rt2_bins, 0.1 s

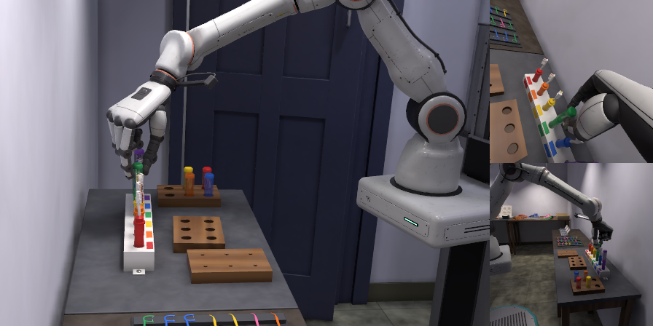R 720 -195 152, 3 1 -100, 92 39 3, 7, tips 20 49 175, 22 91 179, 9 64 90, -15 61 80, -32 60 72. Base. Camera 1148 1167 588, -43 -86 -28, -90 44 6

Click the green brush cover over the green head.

0 128 128 129 128 128 128 224 128 122 128 128 132 128 128 128 130 128 128 130 128 128 130 128 128 128
